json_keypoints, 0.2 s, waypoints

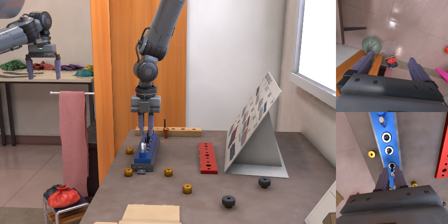R 198 -470 96, 1 0 -100, -11 -99 0, 20. L 457 -76 249, 0 0 -100, 0 100 0, 94. Base. Camera -973 -479 466, 97 -5 -25, -5 -100 0
{"right": {"points": [196.9, -470.7, 216.0, 199.8, -450.6, 96.0, 195.4, -489.9, 95.9]}, "left": {"points": [456.9, -75.5, 368.8, 456.9, -18.5, 248.7, 456.9, -132.5, 248.8]}, "base": [0.0, 0.0, 0.000]}

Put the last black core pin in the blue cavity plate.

{"right": {"points": [227.6, -479.6, 226.9, 230.4, -459.5, 107.0, 226.0, -498.9, 106.9]}, "left": {"points": [456.8, -75.6, 369.0, 456.8, -18.6, 248.9, 456.8, -132.6, 249.0]}, "base": [-0.1, 0.0, 0.000]}
